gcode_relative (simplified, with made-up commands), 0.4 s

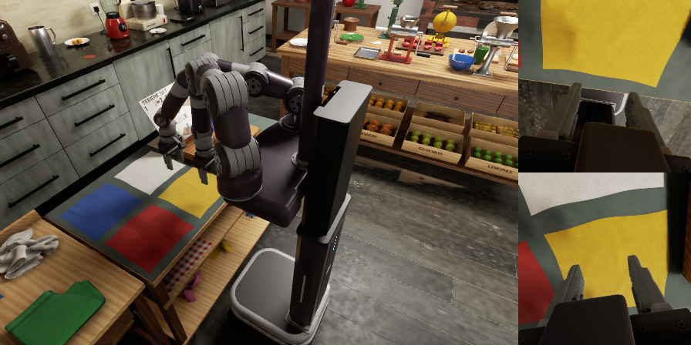R 520 24 128, 1 1 -100, -1 -100 -1, 56. L 338 19 124, 0 0 -100, -1 -100 0, 56. Base. Camera -310 687 931, 40 -64 -66, -86 -51 -2

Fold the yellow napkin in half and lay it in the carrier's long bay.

T1 G91 G1 X-0.2 Y-0.5 Z-29.5
T2 G91 G1 X-0.1 Y0.4 Z-29.6
